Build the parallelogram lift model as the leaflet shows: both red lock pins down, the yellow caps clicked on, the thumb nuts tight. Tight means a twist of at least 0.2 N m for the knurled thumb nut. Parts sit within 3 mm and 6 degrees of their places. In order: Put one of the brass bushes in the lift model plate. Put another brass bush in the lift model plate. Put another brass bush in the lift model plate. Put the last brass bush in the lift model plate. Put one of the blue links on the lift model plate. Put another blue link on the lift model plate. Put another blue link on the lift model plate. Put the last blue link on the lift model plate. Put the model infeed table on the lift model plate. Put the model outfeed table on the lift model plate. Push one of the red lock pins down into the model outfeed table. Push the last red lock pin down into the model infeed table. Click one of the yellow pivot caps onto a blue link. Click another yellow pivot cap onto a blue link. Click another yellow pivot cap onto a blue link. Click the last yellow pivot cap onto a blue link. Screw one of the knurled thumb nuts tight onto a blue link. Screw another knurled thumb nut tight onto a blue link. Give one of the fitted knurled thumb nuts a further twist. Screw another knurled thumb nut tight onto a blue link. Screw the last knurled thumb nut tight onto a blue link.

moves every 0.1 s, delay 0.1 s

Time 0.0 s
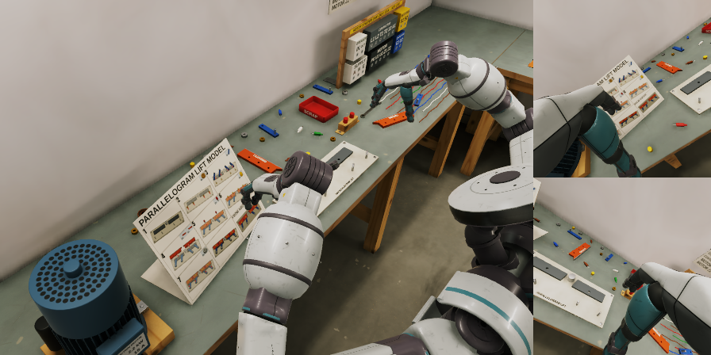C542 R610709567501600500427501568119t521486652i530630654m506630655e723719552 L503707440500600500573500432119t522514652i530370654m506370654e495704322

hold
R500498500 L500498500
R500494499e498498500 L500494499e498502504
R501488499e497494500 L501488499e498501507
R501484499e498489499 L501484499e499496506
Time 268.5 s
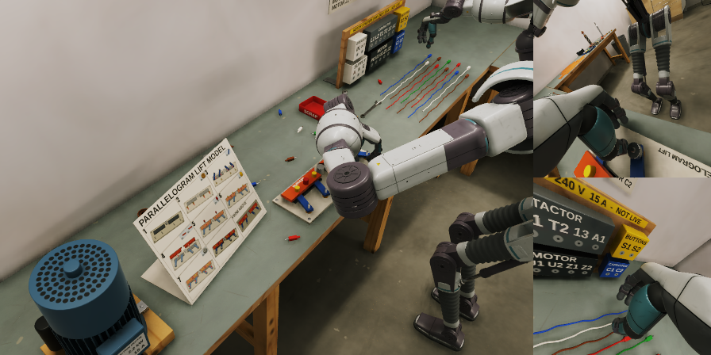C542 R700735764501600500480500598038t521528654i534587654m509587654e796661668 L591760560499600500401499484028t515464652i534416655m509416654e555696450

L503492492t508503501
L499490497t501504501
L483492500500491500500t498504501
L463497500500480500500t497503501
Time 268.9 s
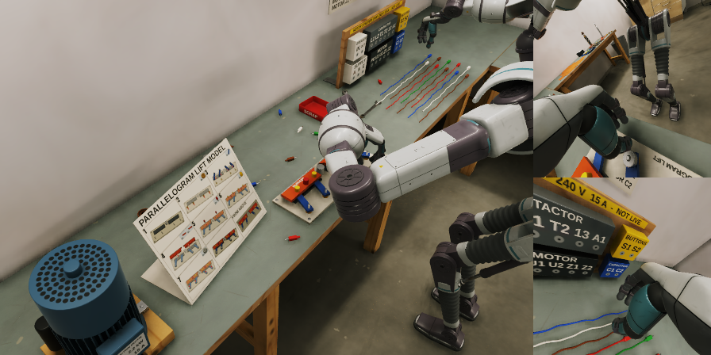C542 R700735763501600500480500598038t521528654i534587654m509587654e796661668 L592757556499600500401499484028t525465653i534416655m509416654e556694447

L464501499500467500500e509486468
L482501499500456500500e513482459
L497500499501456500500
L502499499501464500500
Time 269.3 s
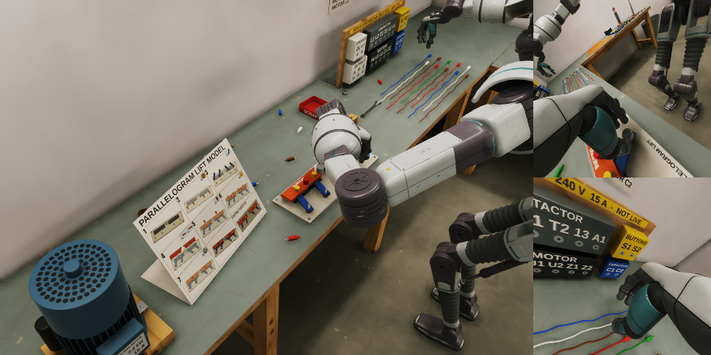C542 R700735763501600500480500598038t521528654i534587654m509587654e796661668 L580757557499600499417499444031t522468654i534416655m509416654e559689436

L501502500501478500500
L500506500501491500500
L500509500501498500500
L500508500
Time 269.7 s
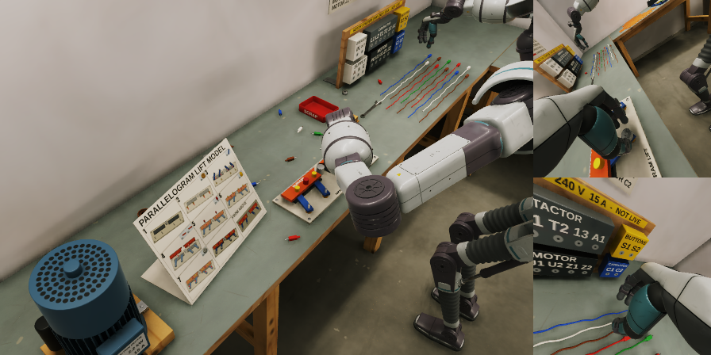C542 R700735763501600500480500598038t521528654i534587654m509587654e796661668 L581758556500600499442499419031t522468654i534416655m509416654e563686427

L501507500
L501505500t500498500i499502500m500501500
L500503500t500494500i499505500m500504500
Lt500494500i500506500m500505500
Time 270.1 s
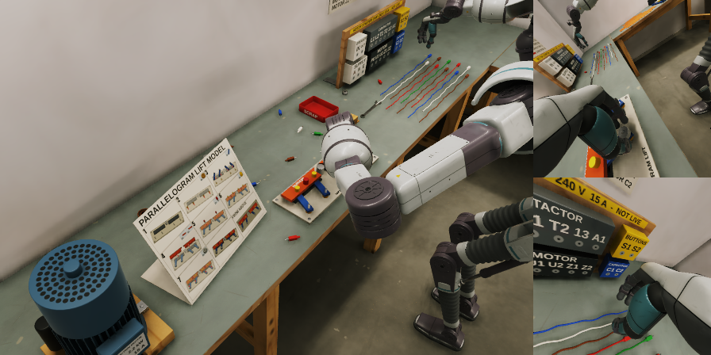C542 R700735763501600500480500598038t521528654i534587654m509587654e796661668 L581761556500600500442499418031t522467654i534416655m509416654e563687427

Lt499494500i500506500m500505500
Lt499499500i500505500m500505500
Lt500496499i500502500m500501500
Lt502484495i499508497m500505497
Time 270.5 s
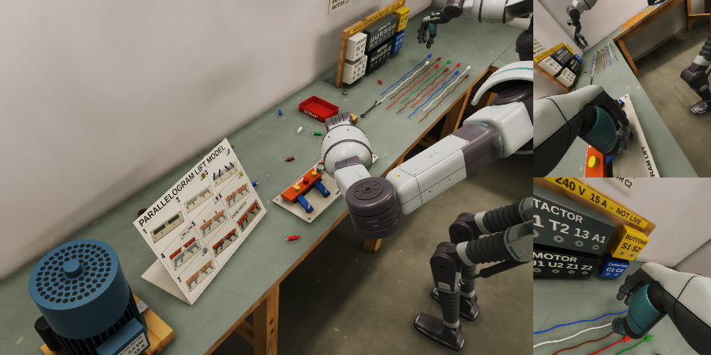C542 R700735763501600500480500598038t521528654i534587654m509587654e796661668 L580761556500600500442500418020t521463654i534422655m509422655e563687427

Lt503473490i498512495m499510495
Lt503475491
Lt503475491i498513496m499510496
Lt503473491i498515496m500511496
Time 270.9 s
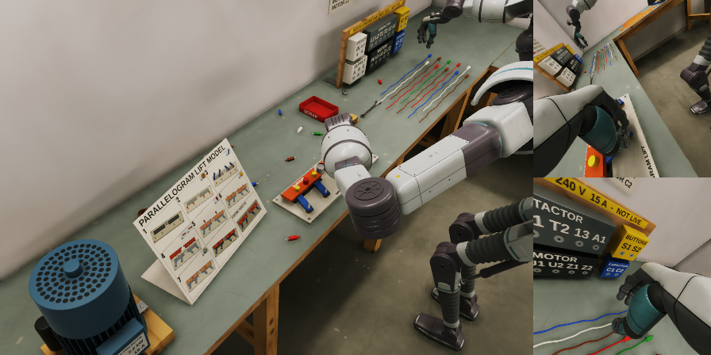C542 R700735763501600500480500598038t521528654i534587654m509587654e796661668 L580761556500600500442499419016t521460653i534423654m508423653e563687427

Lt503473490i497515495
Li497514495m500510496
Lt503476492i497512496m500508497
L501500501500508500500t503479493i498511496m500507497
L501501501500518500500m500506497
L501501501500531500500t502482495i498510497m500505498
L501501500499541500500t502480494e485511536
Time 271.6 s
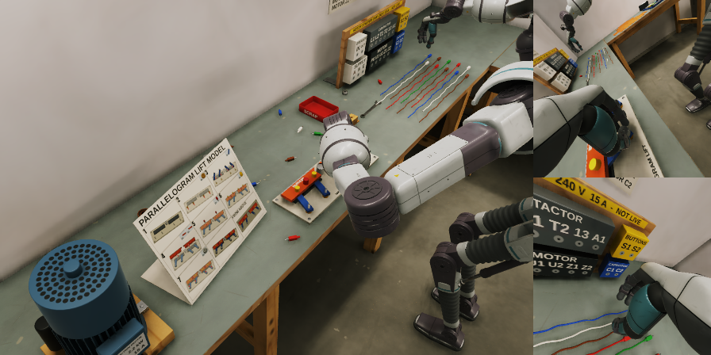C542 R700735763501600500480500598038t521528654i534587654m509587654e796661668 L580761556499600500433500426016t522460653i534423654m509424653e562689429

L501501500499547500500t502479494i498511497m500506498
L501501500499548500500t501479493
L501501500499548500500e485509551
L501500500498549500500t501481494
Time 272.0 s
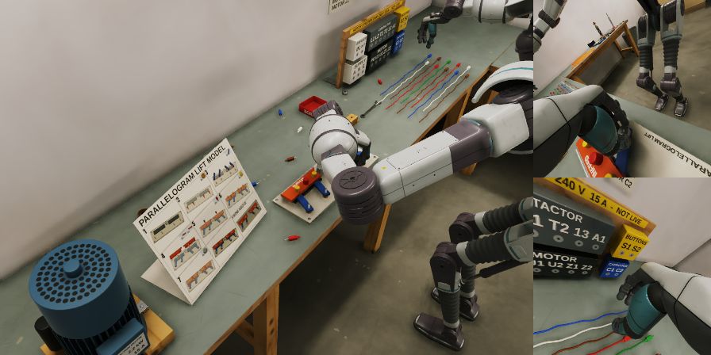C542 R700735764502600500480500598038t521528654i534587654m509587654e796661668 L580761557499600501402500479016t522460653i534423655m509424654e556694445

L501501500498549501500
L501501499498549501500
L501500499499549501500t497482494i499511496m500504498e492498543
L501501499499549501500m500503499e488480542
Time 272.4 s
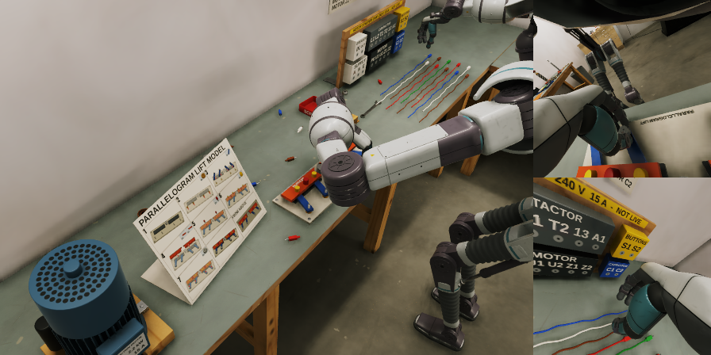C542 R700735764501600500480500598038t521528654i534587654m509587654e796661668 L580761557500600501411499545016t527460653i533423655m508425653e552696464

L501500499498549501500t493482494e484460542
L500500499498548501500t492481494m501503499e484448542
L500500498498542501500t490479492i498512496m501503498e488449537
L499500498499534501500t489479492e492455528
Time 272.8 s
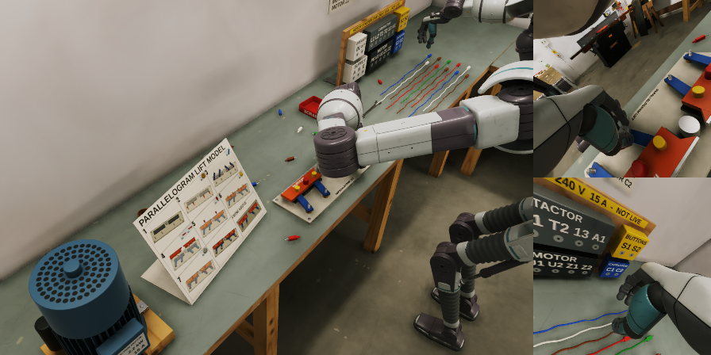C542 R700735763501600500480500598038t521528654i534587654m509587654e796661668 L581761557500600501460499592014t530459653i534423654m508426653e547683481

L498500497499522500500t488479492m501503499e496471518
Lt492476492i497515496
Li497516495
L497500497500501501500i498515495
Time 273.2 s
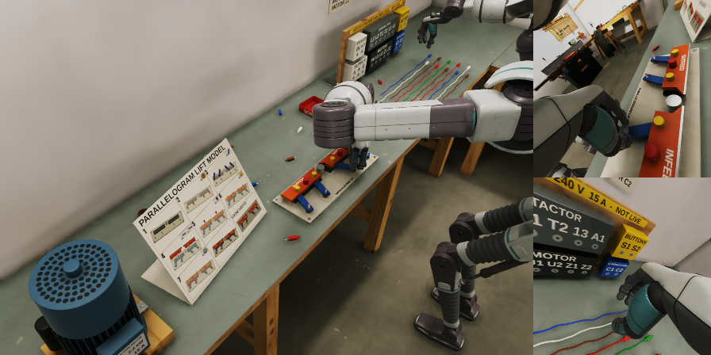C542 R700736764501600500480500598038t521528654i534587654m509587654e796661668 L582761557500600500491500600015t526460653i534422655m508428652e545671489

Lt491477492m501500500
Lt494481494i499512496m501499500
L497494498t496491498i499505499e499489501
L497485498t500499500i499500500m500499500e499477504
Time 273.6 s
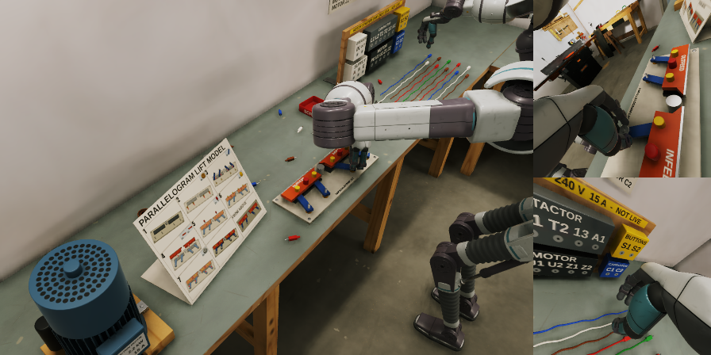C542 R700735764501600500480500598038t521528654i534587654m509587654e796661668 L582761557500600500491500600015t526461653i534422655m508428652e545671489

L498478504499495500500t501500499i499498500e499476506
L501477512500486500500t502502500m499501499e500485507
L502484525500477500500t499506500i500495500m500495501e500495511
L503490536500470500500t497508500i500493500m501490501e501502517
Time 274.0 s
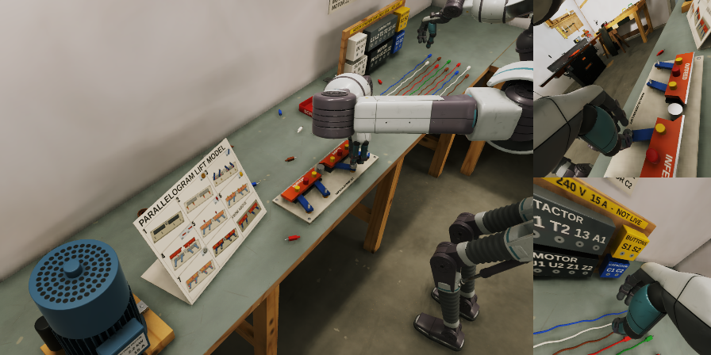C542 R700735763501600500480500598038t521528654i534587654m509587654e796661668 L581754559500600500482500598016t526461653i533421655m508427652e544663490

L502495542500466500500t497510500i500491500m501487502e502507520
L503498543500464500500t497507500i500494500e502508517
L503499543501464499500e502509515
L503499543501464500500m500498500e502509513
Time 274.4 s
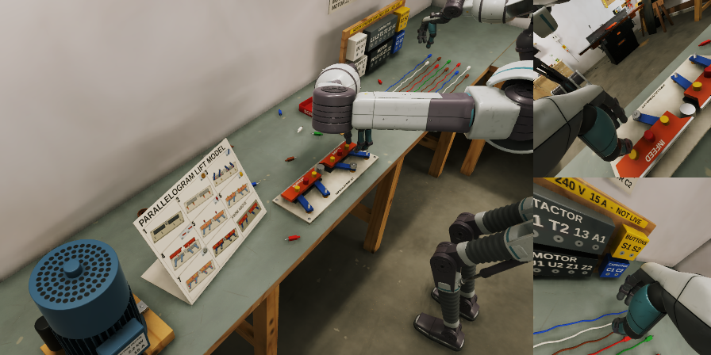C542 R700735764501600500480500598038t521528654i534587654m509587654e796660668 L582751575499600499440500580036t523470653i533413655m509415654e545664498

L503499543501464500500e502509511
L503500543501464500500e501506506
L503501544502464500500e501506505
L503501543502464500500e501506504
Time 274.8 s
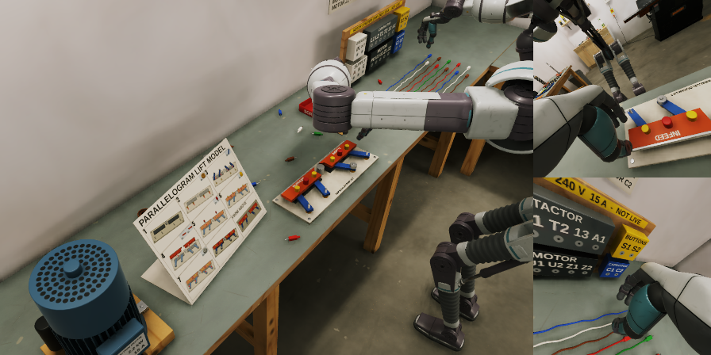C542 R700735763501600500480500598038t521528654i534587654m509587654e796661668 L584750593499600499409500540039t522472653i533412655m509413654e546667504

L503500543502464500500e501504503
L503500543502464499500e501503503
L503500543502464500500e501502504
L503501543501463500500e501499505
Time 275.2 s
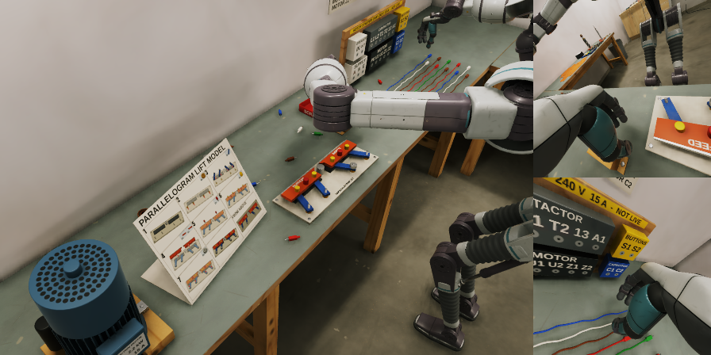C542 R700735763501600500480500598038t521528654i534587654m509587654e796661668 L585751611500600499400499490039t522472653i533412655m509413654e547669507

L504501543501463500500e501495507
L504500543502464500500e501489509
L504500543502464501500e502482514
L504500543502464501500e504474520
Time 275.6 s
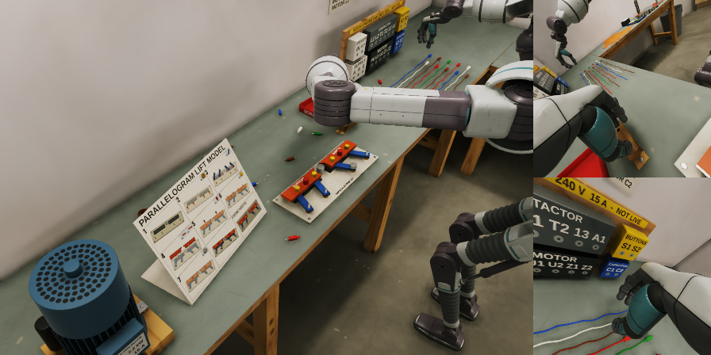C542 R700735763501600500480500598038t521528654i534587654m509587654e796660668 L587751629500600498419499442039t522472653i533412655m509413654e547666511

L503499540502467501500e506470525
L503499535502471500500e509461529
L503501531502473500500e514454535
L502499530502475501500e515463533
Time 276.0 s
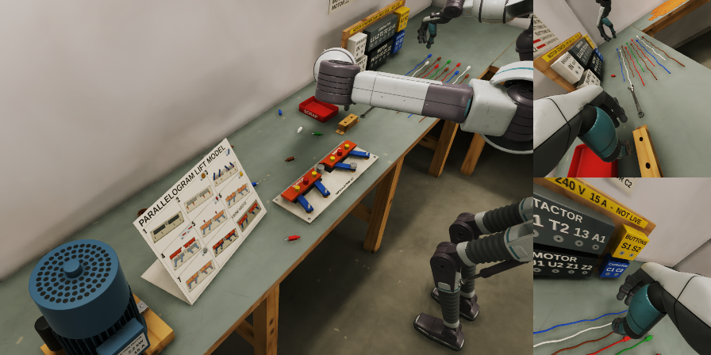C542 R700735763502600500480500598038t521528654i534587654m509587654e796661668 L588751645500600498454499411039t522472653i533412655m509413654e550654522

L503500528501476501500e512483526
L503502528500476501500e508507521
L503501533501473501500e506526519
L502499539501469502500e508536522
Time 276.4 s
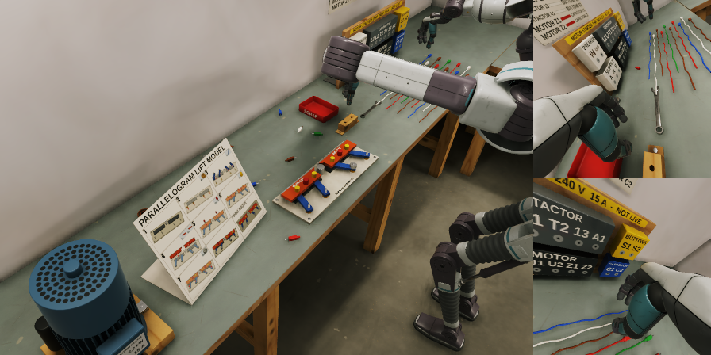C542 R700735763501600500480500598038t521528654i534587654m509587654e796661668 L590751657501600498488499401039t522472653i533412655m509413654e555646534

L503500542501466502500
L503500544501464502500
L504501544501464502500e530514549
L505503544501464502500e536512552
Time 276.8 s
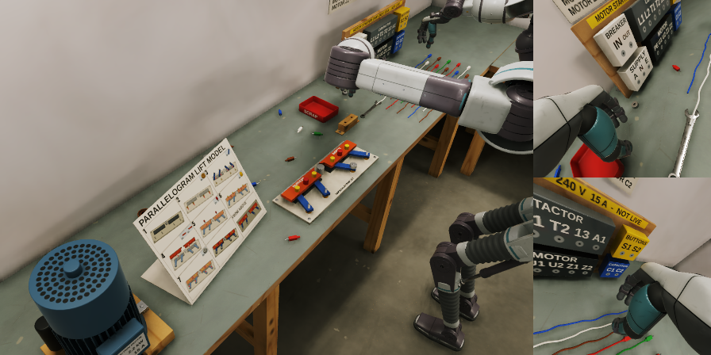C542 R700735763501600500480500598038t521528654i534587654m509587654e796661668 L590750674501600499535499406039t522472653i533412655m509413654e561658547

L504504545501468502500e541513553
L505509546501474502500e544523550
L504514540501484502500e538535537
L503521531e529544523
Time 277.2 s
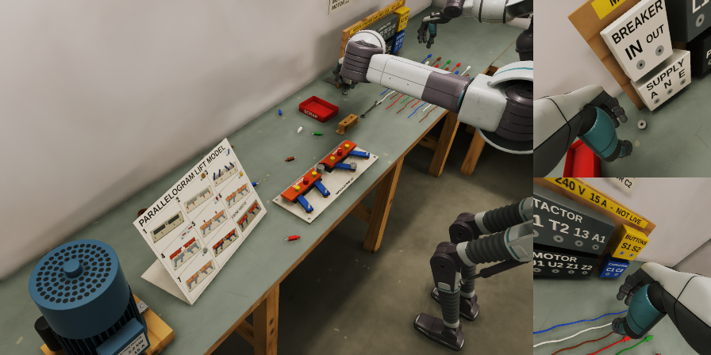C542 R700735763501600500480500598038t521528654i534587654m509587654e796661668 L592752692501600499572499431039t522472653i533412655m509413654e577665567

L500520518e518538511
L500517507501500501500e509527503
L502511504i502498500e505517501
L502509502e503514500
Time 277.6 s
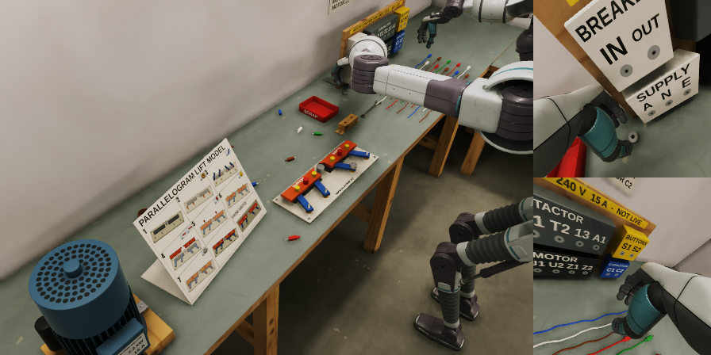C542 R700735763501600501480500598038t521528654i534587654m509587654e796660668 L592759700500600500577500436038t522472653i532413654m509413654e586679573

L502505502e502508500
Le503504501
hold
Li502500500
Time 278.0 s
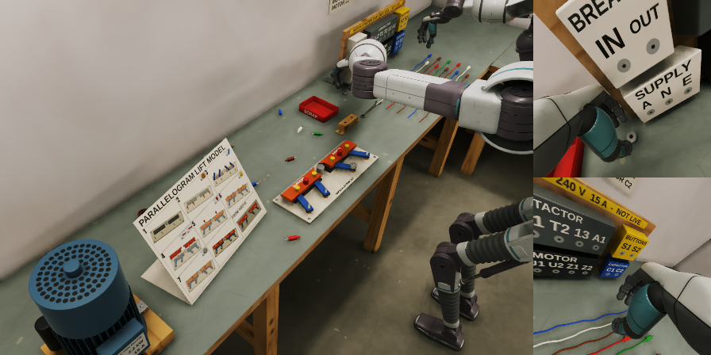C542 R700735763501600500480500598038t521528654i534587654m509587654e796660668 L592761700500600501577501436039t522472653i533412654m509413654e586683572

hold
hold
L506507503497502501500
L508513504e511514506
L509518504497502501500e513523505
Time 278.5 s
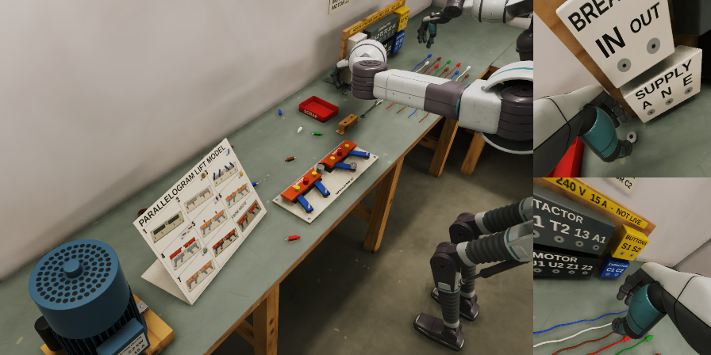C542 R700735763501600500480500598038t521528654i534587654m509587654e796660668 L592761700500600501577501436039t522472653i534412654m509413654e586683573

L508520504i502500501e513526503
L507516504e511520503
L507513504e510515503
L507511504497503501500i502501500
